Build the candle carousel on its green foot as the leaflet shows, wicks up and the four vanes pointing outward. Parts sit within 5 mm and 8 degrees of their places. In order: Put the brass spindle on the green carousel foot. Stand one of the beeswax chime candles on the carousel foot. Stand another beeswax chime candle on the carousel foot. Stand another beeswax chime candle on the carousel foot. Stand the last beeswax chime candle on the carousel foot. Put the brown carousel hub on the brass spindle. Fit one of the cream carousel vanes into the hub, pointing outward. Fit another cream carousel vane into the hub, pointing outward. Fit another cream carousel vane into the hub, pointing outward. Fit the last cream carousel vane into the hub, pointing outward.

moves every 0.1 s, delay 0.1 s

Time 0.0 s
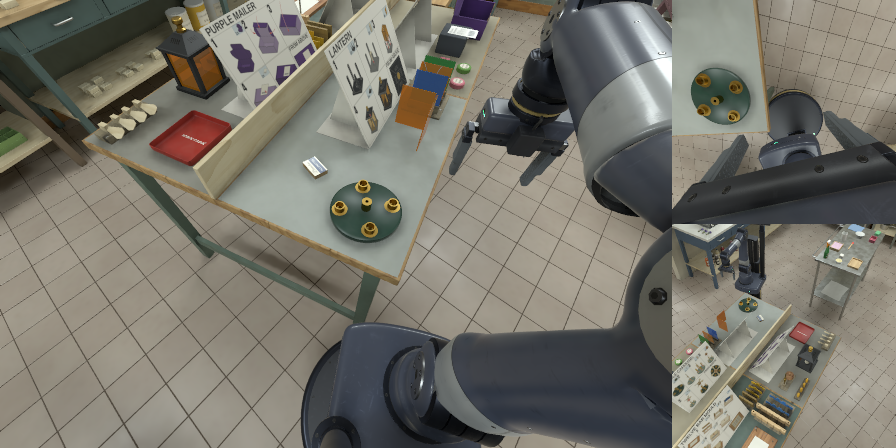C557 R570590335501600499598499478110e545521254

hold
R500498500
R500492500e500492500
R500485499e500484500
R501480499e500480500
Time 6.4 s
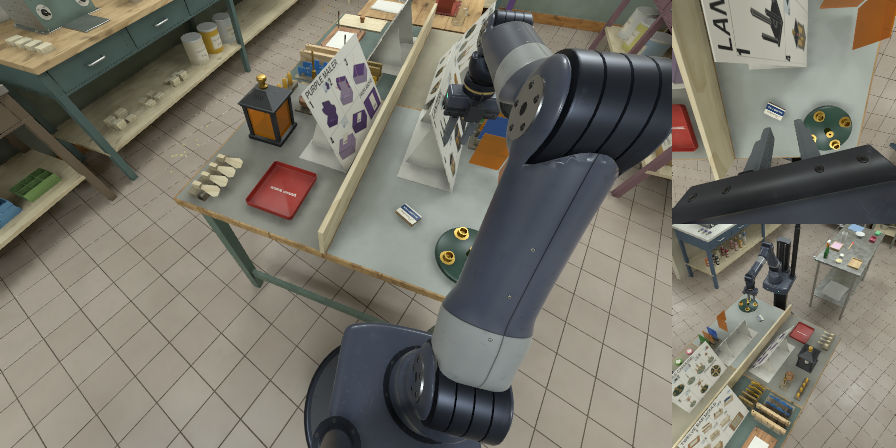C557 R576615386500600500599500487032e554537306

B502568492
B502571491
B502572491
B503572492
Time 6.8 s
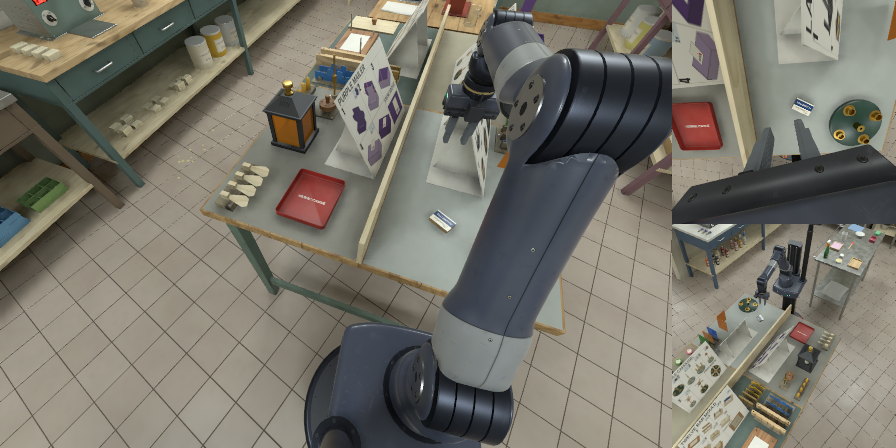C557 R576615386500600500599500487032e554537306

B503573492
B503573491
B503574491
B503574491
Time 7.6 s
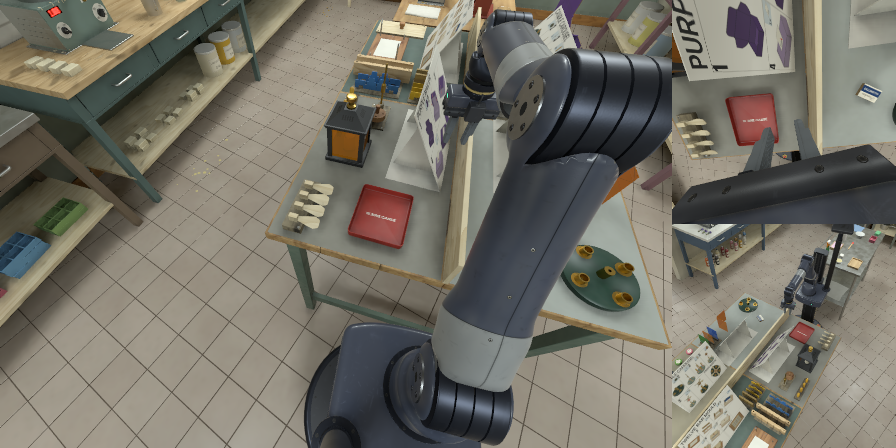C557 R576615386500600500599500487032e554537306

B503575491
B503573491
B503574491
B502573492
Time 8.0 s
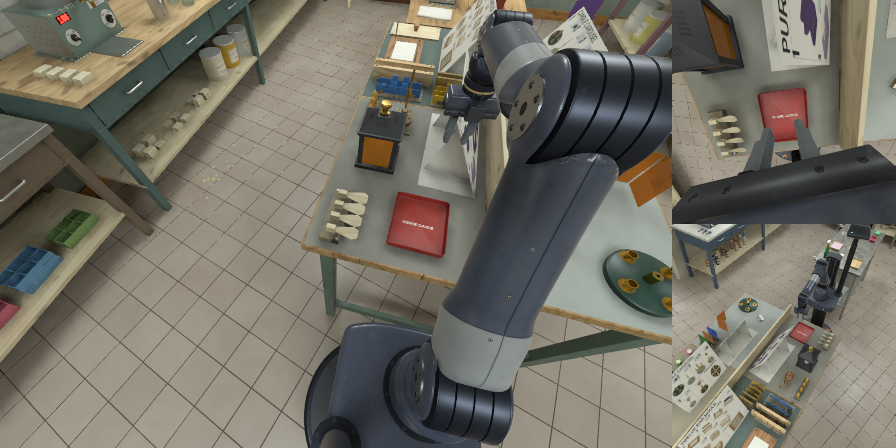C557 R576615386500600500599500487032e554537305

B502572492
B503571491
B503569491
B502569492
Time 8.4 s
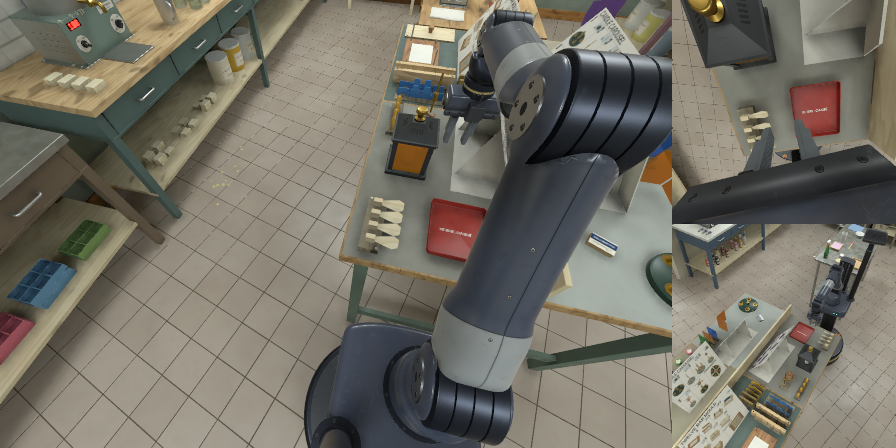C557 R576615386500600500599500487032e554537306

B502566493
B503565492
B503561492
B502560493
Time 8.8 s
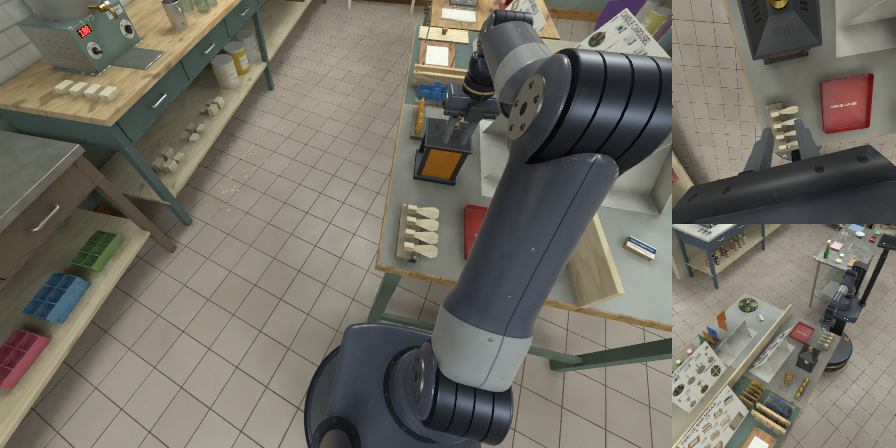C557 R576615386500600500599500487032e555537305

B501559493
B502556493
B502553494
B502552494
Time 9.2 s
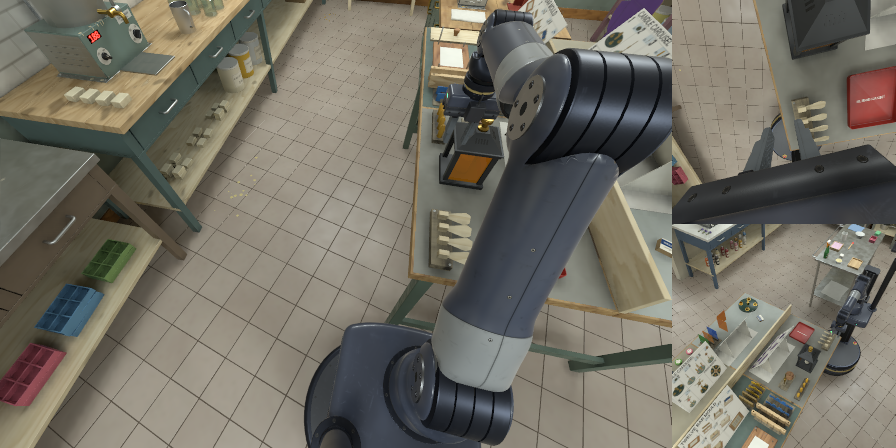C557 R576615386500600500599500487032e555537305

B501550494
B501547494
B502544495
B502542495
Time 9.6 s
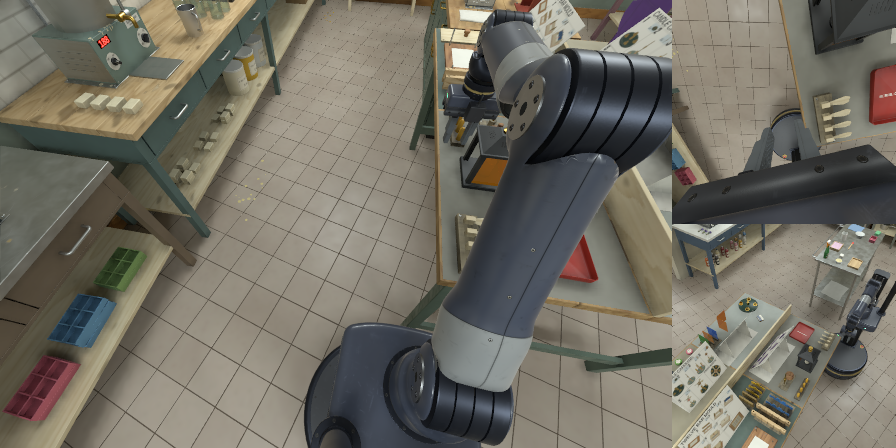C557 R576615386500600500599500487032e555537305

B501538495
B501535496
B501531497
B501529496
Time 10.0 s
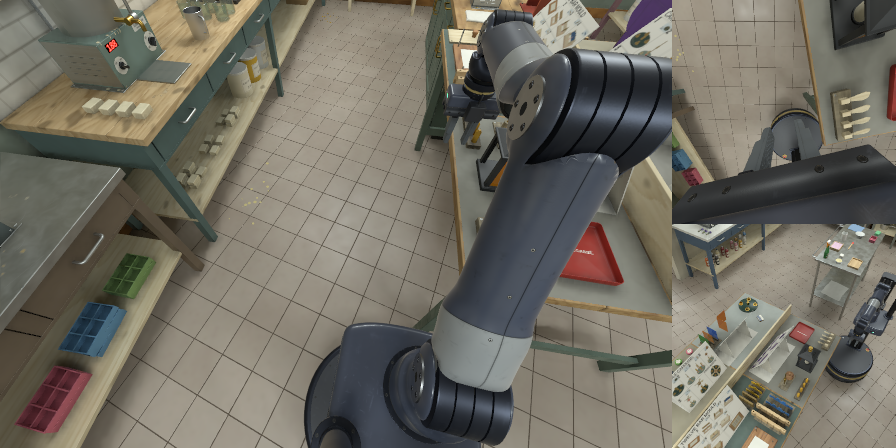C557 R576615386500600500599500487032e556537305

B501526496
B501522498
B500519498
B500516498
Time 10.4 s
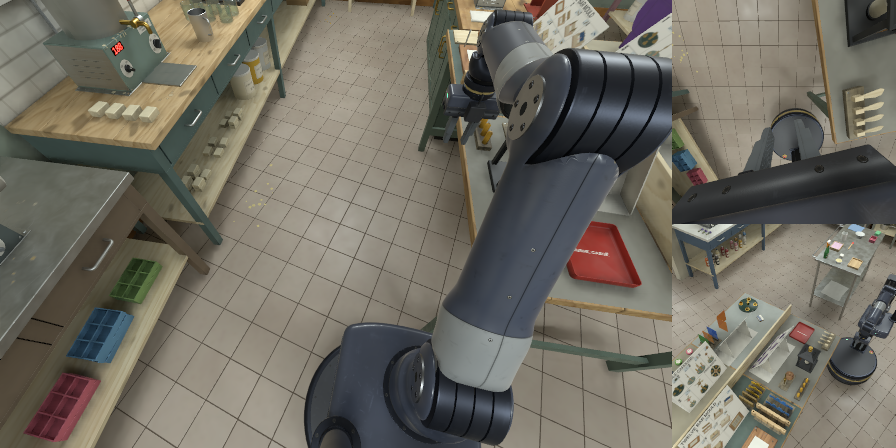C557 R576615386500600500599500487032e557537305

B501512498
B501508499
B500505500
B500503500
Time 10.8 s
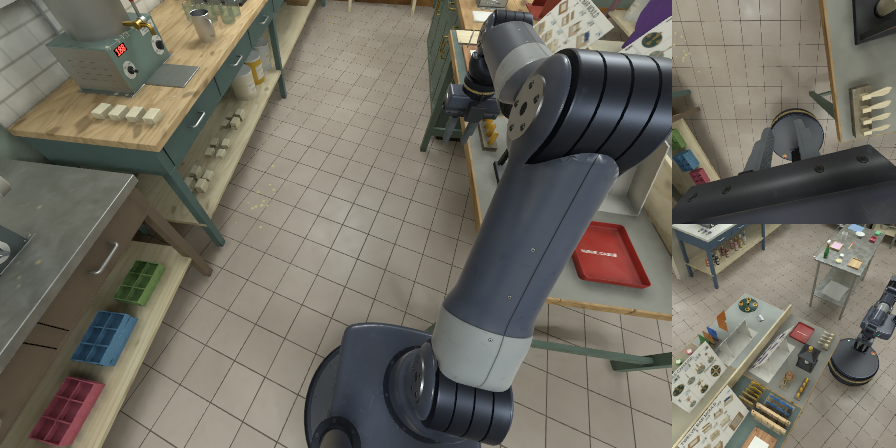C557 R576615386500600500599500487032e557537304

B503503497
B507506493
B513510488
B519514483
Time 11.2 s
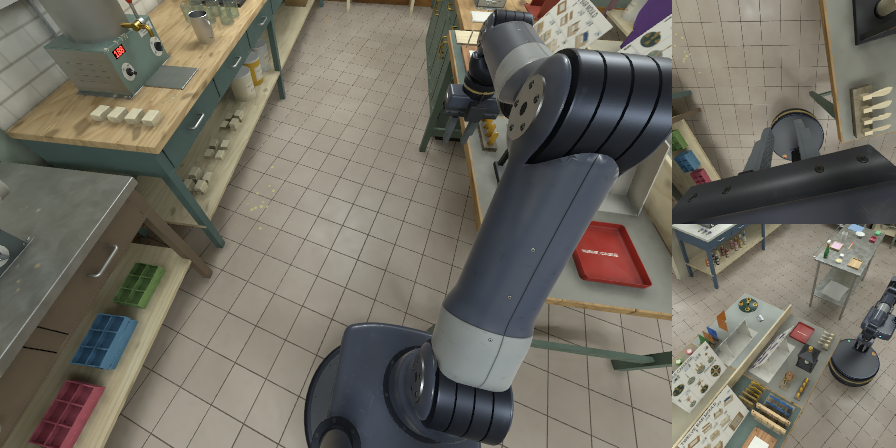C557 R576615386500600500599500487032e557537306

B524518478
B528521473
B533525469
B538528465
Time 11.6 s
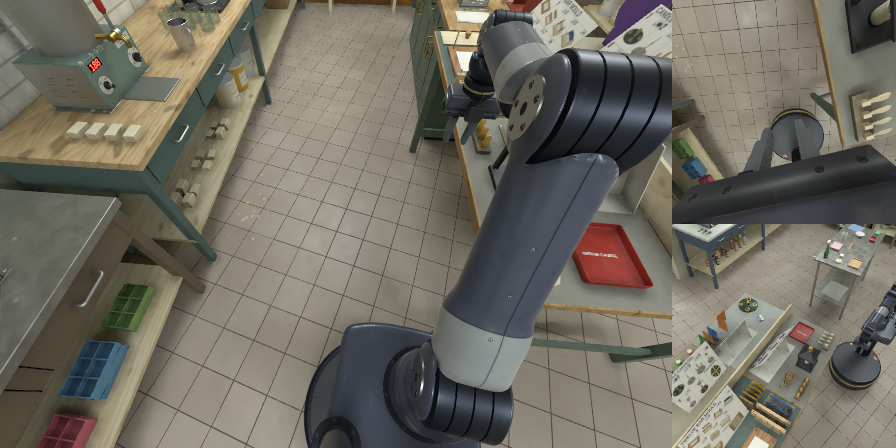C557 R576615386500600500599500487032e557537307

B543531460
B546533458
B550536455
B552538452
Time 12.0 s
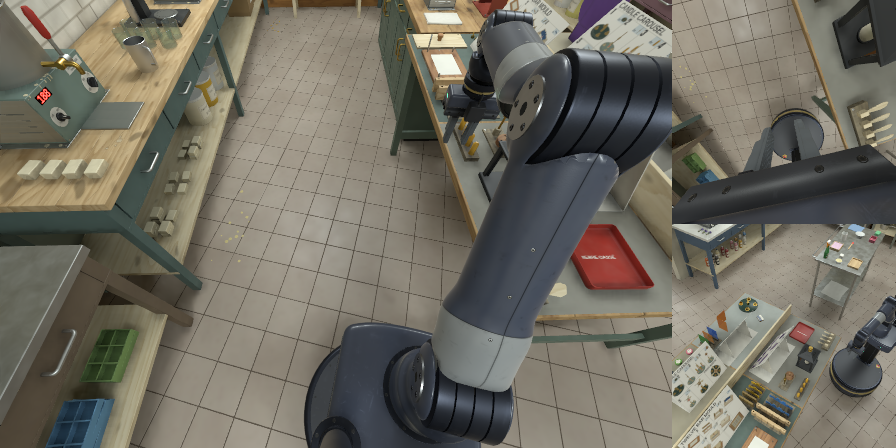C557 R576615386500600500599500487032e557537308

B554539450
B556540449
B558541447
B557541448
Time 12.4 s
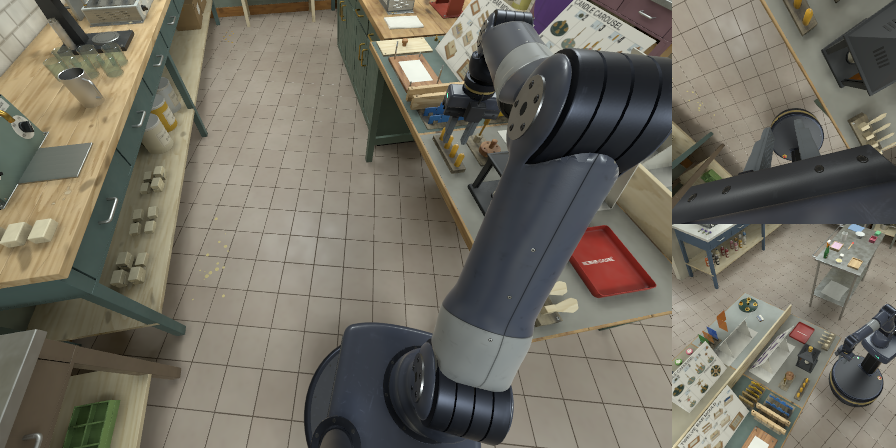C557 R576615386500600500599500487032e557537308

B558541447
B559541446
B558541447
B555540450
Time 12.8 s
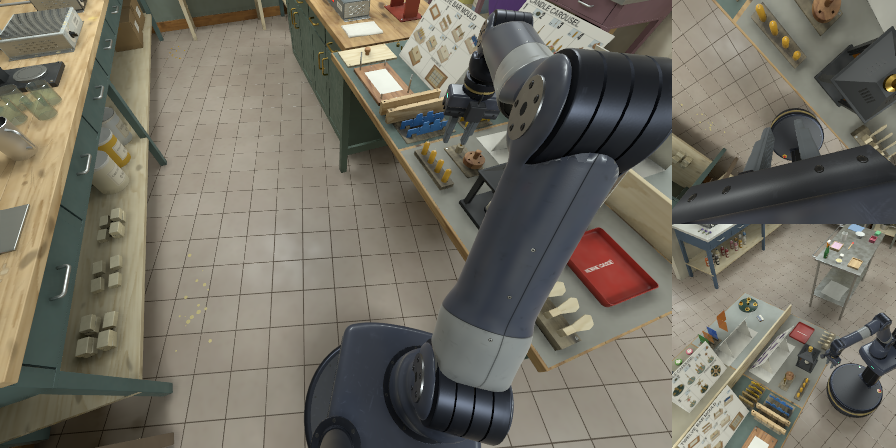C557 R576615386500600500599500487032e557537308

B552538452
B549535455
B546533457
B543531461
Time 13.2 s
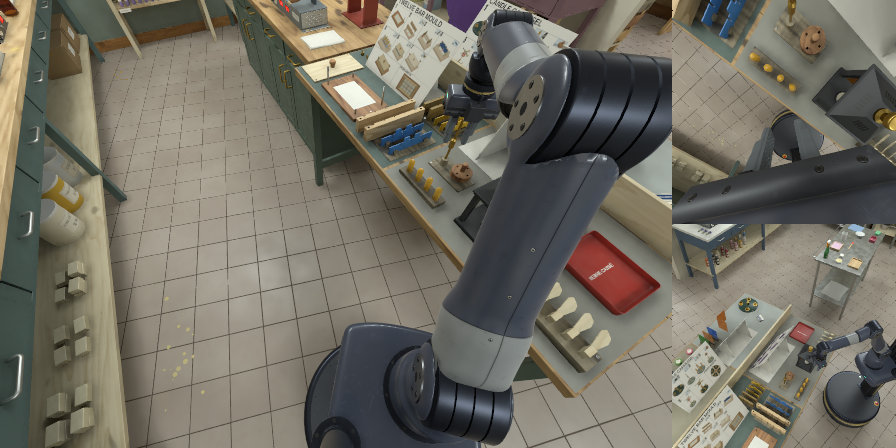C558 R577615386500600500599500487032e557537307

B540529464
B534525468
B530523471
B525519477
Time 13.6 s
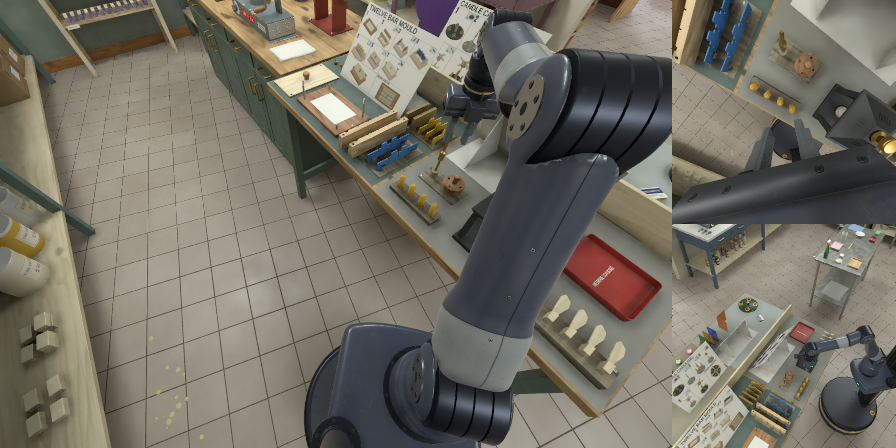C558 R576615386500600500599500487032e557537306

B520515482
B514511487
B508506492
B503503496
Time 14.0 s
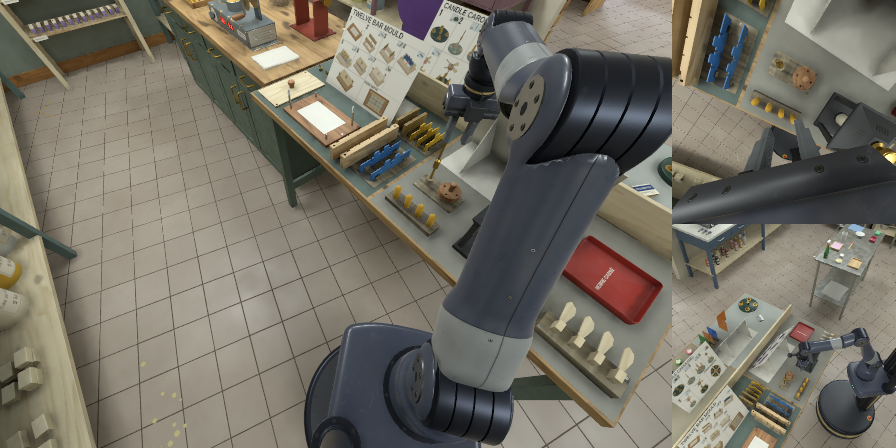C558 R576615386500600500599500487032e557537304

hold
hold
hold
R503496509
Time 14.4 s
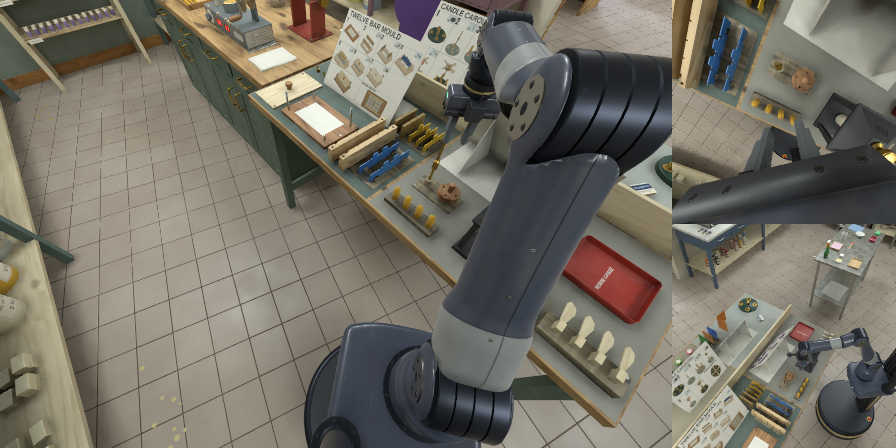C557 R576615386500600500599500487032e557537305

R506494521
R510504536500499500500
R512517547
R511526543
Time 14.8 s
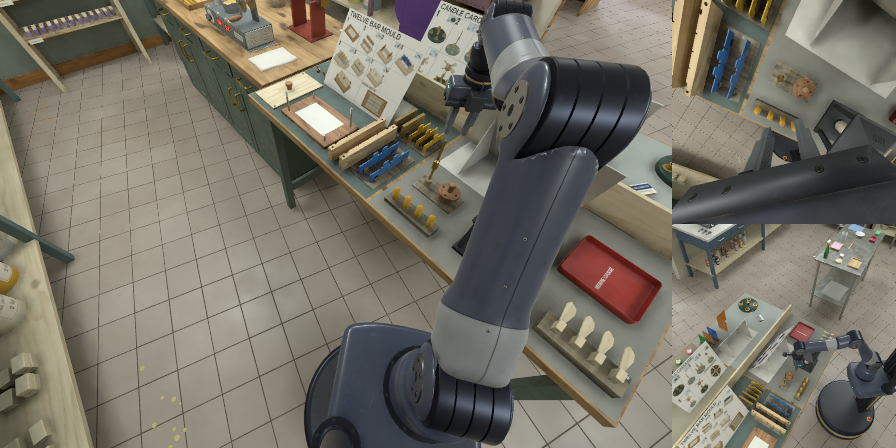C557 R580616398500600500599500488032e561549318

R508528532
R505523518
R503518507
R501509501
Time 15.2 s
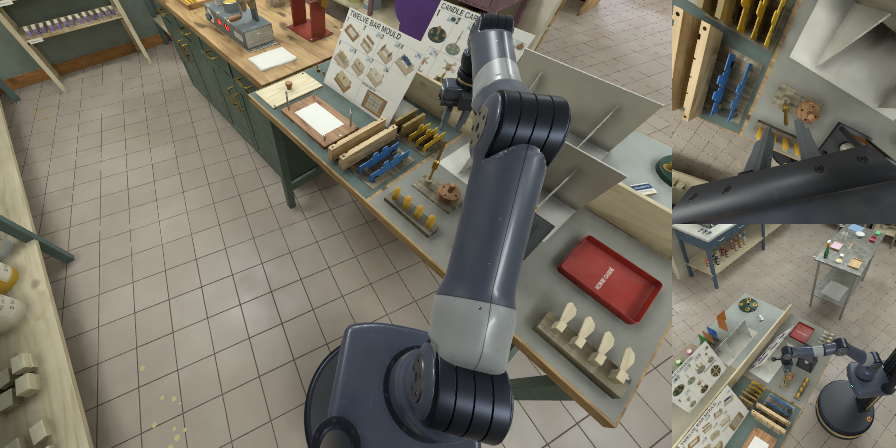C558 R582627410500600500599500488032e563561327

R500503499500499500500
hold
hold
hold
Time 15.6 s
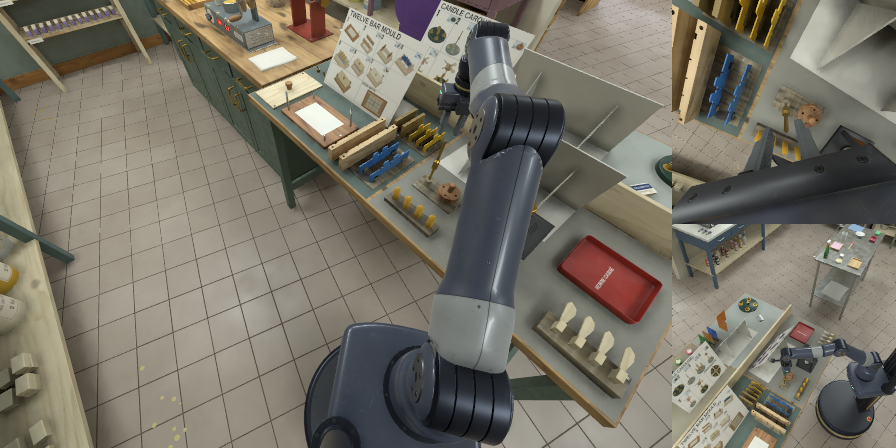C557 R583629410500600500599500489032e563562328

hold
R501498499
R501498498
hold
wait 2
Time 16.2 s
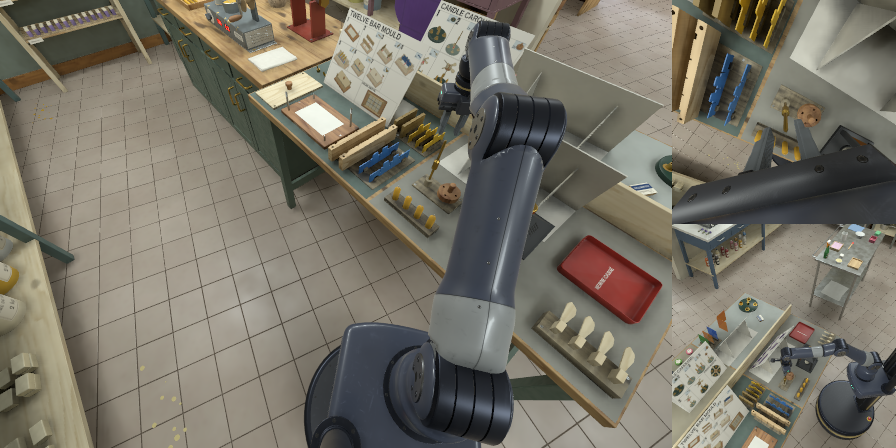C557 R583629410500600500599500489032e563561328

R499503494
R499507489
R499513491
R500521496
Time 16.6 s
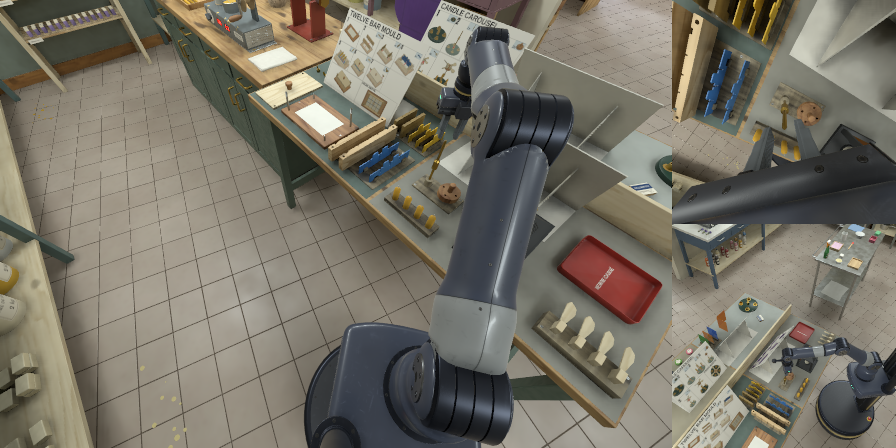C557 R582632407500600500599500489032e563558326

R500527499
R501529499
R501524499
R500517499
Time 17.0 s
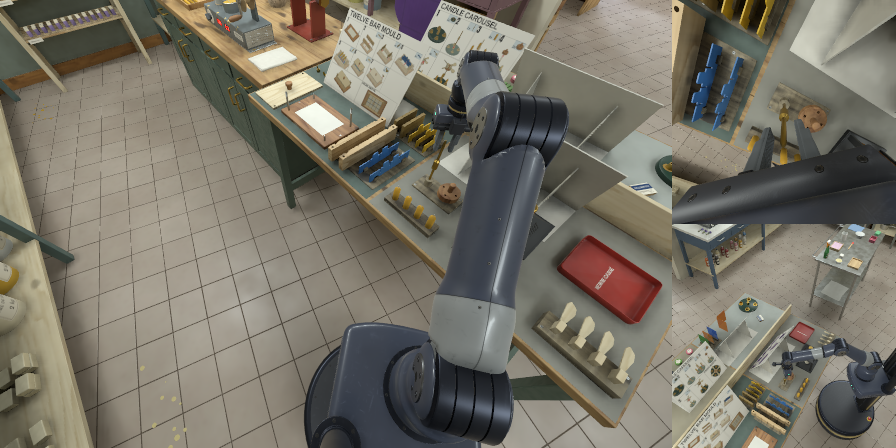C557 R582644407500600499599500489032e563561328

R500508499
R500502499
hold
R500499499501501500468
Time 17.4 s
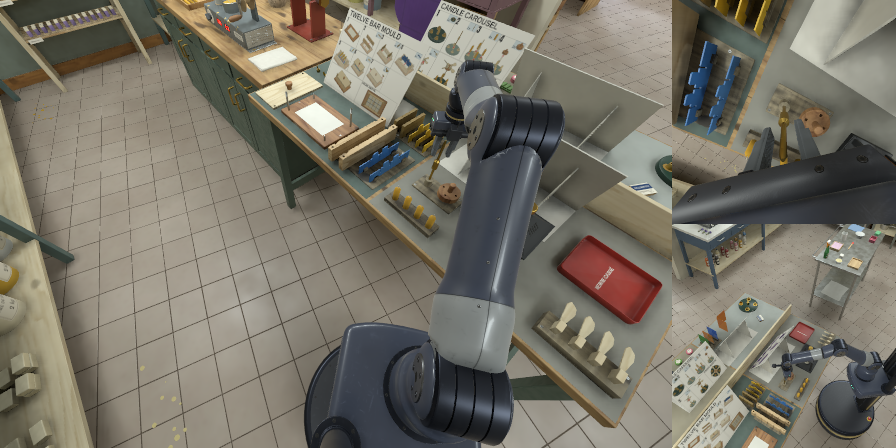C557 R582647407500600500599500489032e563562328

hold
R500499499500500500500
hold
hold
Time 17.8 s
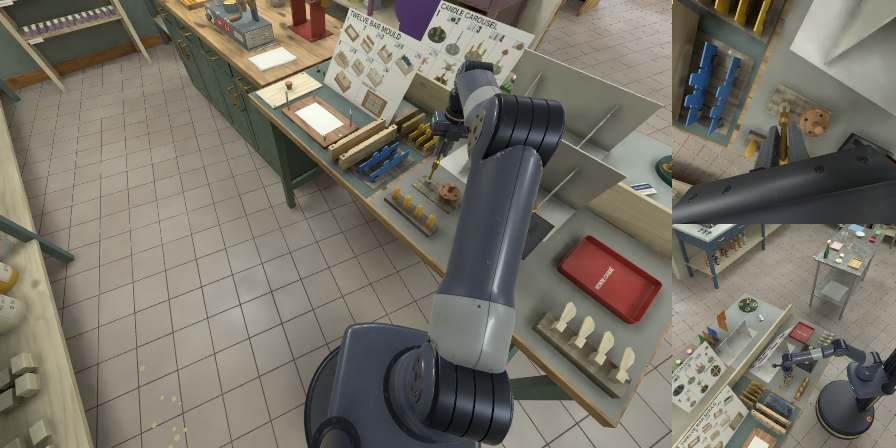C557 R582647407500600500599500488008e563562328

hold
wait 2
R501494499
R501488499
R500482499
